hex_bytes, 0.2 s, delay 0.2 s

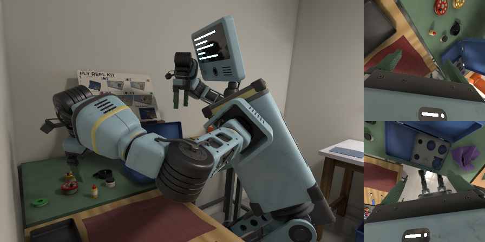R 1 108 1015, 0 100 0, 38 0 93, 110. L -259 246 605, -3 89 45, 14 -44 89, 110. Base. Camera 432, 1 18 98, 100 -5 0

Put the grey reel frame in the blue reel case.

8008008008008008000008DB93BA0E7CD7548DB000800800800
